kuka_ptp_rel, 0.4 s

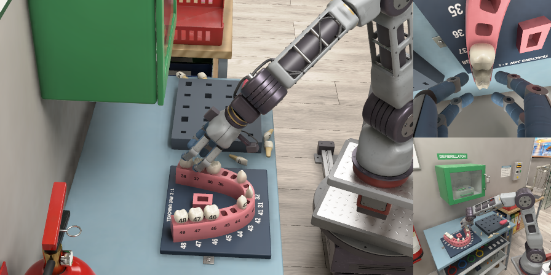R joints 29 14 106 -41 43 -10, 771 -380 93, 12 -58 -81, 99 15 4, 39, tips 18 -28 147, 18 28 147, -18 22 146, -18 -22 146. Torso joints 166. Base. Camera 1925 143 1100, -73 -32 -60, -41 91 3

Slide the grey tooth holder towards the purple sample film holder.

PTP_REL {A1 6.03, A2 -4.14, A3 0.32, A4 6.43, A5 1.83, A6 -9.06}
GRIP(55.5)
SET_thumb({thumb_x 0.2, thumb_y -10.1, thumb_z -0.2})
SET_index({index_x 0.0, index_y 9.5, index_z -0.1})
SET_middle({middle_x 0.0, middle_y 12.2, middle_z 0.0})
SET_ring({ring_x 0.0, ring_y -12.4, ring_z -0.1})
